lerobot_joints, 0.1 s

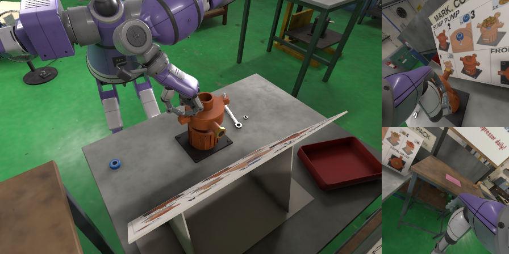R joints 29 83 48 112 87 -96 17, 420 -434 217, 0 0 -100, 100 0 0, 96, tips 15 -12 123, 21 106 124, 4 106 125, -13 107 122. L joints 155 22 -110 101 89 -104 132, 534 104 141, 0 0 -100, -48 -88 0, 3, tips 18 -34 106, 18 -59 108, 7 -44 64, -10 -41 57. Torso joints 290. Base. Camera 959 -34 550, -66 24 -71, 36 93 -2
{"right_j1.pos": 28.6, "right_j2.pos": 83.2, "right_j3.pos": 48.1, "right_j4.pos": 112.1, "right_j5.pos": 87.0, "right_j6.pos": -96.0, "right_j7.pos": 17.1, "right_grip.pos": 100, "right_thumb_x.pos": 14.9, "right_thumb_y.pos": -12.0, "right_thumb_z.pos": 123.1, "right_index_x.pos": 21.1, "right_index_y.pos": 105.6, "right_index_z.pos": 124.2, "right_middle_x.pos": 3.9, "right_middle_y.pos": 106.3, "right_middle_z.pos": 125.3, "right_ring_x.pos": -12.6, "right_ring_y.pos": 106.7, "right_ring_z.pos": 121.6, "left_j1.pos": 155.3, "left_j2.pos": 21.6, "left_j3.pos": -109.6, "left_j4.pos": 100.5, "left_j5.pos": 89.4, "left_j6.pos": -103.8, "left_j7.pos": 132.1, "left_grip.pos": 3, "left_thumb_x.pos": 17.8, "left_thumb_y.pos": -33.6, "left_thumb_z.pos": 105.7, "left_index_x.pos": 18.2, "left_index_y.pos": -59.0, "left_index_z.pos": 108.2, "left_middle_x.pos": 6.7, "left_middle_y.pos": -43.9, "left_middle_z.pos": 64.4, "left_ring_x.pos": -9.8, "left_ring_y.pos": -41.3, "left_ring_z.pos": 57.5, "t1.pos": 289.9, "forward.pos": 0.0, "left.pos": 0.0, "turn_left.pos": 0.0}

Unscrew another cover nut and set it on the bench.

{"right_j1.pos": 28.5, "right_j2.pos": 83.2, "right_j3.pos": 48.0, "right_j4.pos": 112.2, "right_j5.pos": 87.0, "right_j6.pos": -95.9, "right_j7.pos": 17.1, "right_grip.pos": 100, "right_thumb_x.pos": 14.9, "right_thumb_y.pos": -12.0, "right_thumb_z.pos": 123.1, "right_index_x.pos": 21.1, "right_index_y.pos": 105.6, "right_index_z.pos": 124.3, "right_middle_x.pos": 3.9, "right_middle_y.pos": 106.3, "right_middle_z.pos": 125.3, "right_ring_x.pos": -12.6, "right_ring_y.pos": 106.7, "right_ring_z.pos": 121.6, "left_j1.pos": 155.1, "left_j2.pos": 30.9, "left_j3.pos": -107.2, "left_j4.pos": 111.1, "left_j5.pos": 79.0, "left_j6.pos": -92.6, "left_j7.pos": 109.9, "left_grip.pos": 7, "left_thumb_x.pos": 17.8, "left_thumb_y.pos": -30.0, "left_thumb_z.pos": 106.8, "left_index_x.pos": 18.2, "left_index_y.pos": -62.0, "left_index_z.pos": 108.2, "left_middle_x.pos": 6.7, "left_middle_y.pos": -44.3, "left_middle_z.pos": 64.3, "left_ring_x.pos": -9.8, "left_ring_y.pos": -41.4, "left_ring_z.pos": 56.9, "t1.pos": 290.7, "forward.pos": -0.1, "left.pos": 0.0, "turn_left.pos": 0.0}
